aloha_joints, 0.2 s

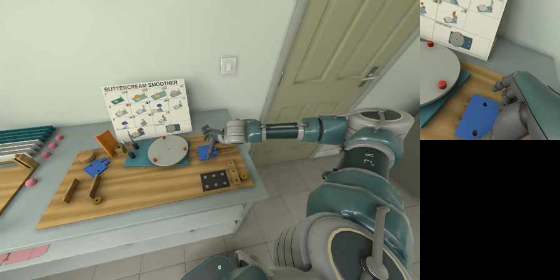R joints 93 78 -111 124 43 -45 92, 503 -234 62, 13 36 -93, 95 -31 1, 65, tips 15 -7 124, 15 101 125, 6 44 74, -10 40 66, -21 39 59. Torso joints 708. Base. Head -29 46. Camera 122 -45 550, 61 -33 -72, -48 -88 0
[1.620, 1.355, -1.937, 2.161, 0.745, -0.792, 1.614, 0.67, 0.015, -0.007, 0.124, 0.015, 0.101, 0.125, 0.006, 0.044, 0.074, -0.010, 0.040, 0.066, -0.021, 0.039, 0.059, 0.708, 0.000, 0.000, 0.000, -0.501, 0.801]

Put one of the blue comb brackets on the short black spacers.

[1.598, 1.356, -1.947, 2.148, 0.722, -0.763, 1.614, 0.67, 0.015, -0.007, 0.124, 0.015, 0.101, 0.125, 0.006, 0.044, 0.074, -0.010, 0.040, 0.066, -0.021, 0.039, 0.058, 0.708, 0.000, 0.000, 0.000, -0.499, 0.801]
